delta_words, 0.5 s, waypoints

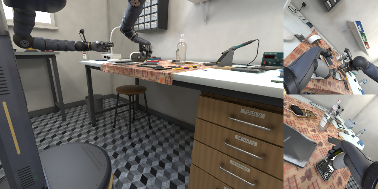R 30 38 975, 15 99 -1, 97 -14 -20, 4, tips 15 38 123, 23 57 125, 7 56 125, -10 43 56, -22 42 51. L -228 -48 1073, 85 0 -53, -53 0 -85, 35, tips 15 -22 124, 24 -72 125, 6 -72 125, -10 -40 66, -22 -39 59. Base. Camera 856, 0 29 96, 100 0 0

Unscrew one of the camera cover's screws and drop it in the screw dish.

R right 1 tipaway 0 close 4t500513495i499493497m499495497r500499500l501500500 L right 0 close 1t500499500i500500500m500500500r500500500l500500499 B500500500
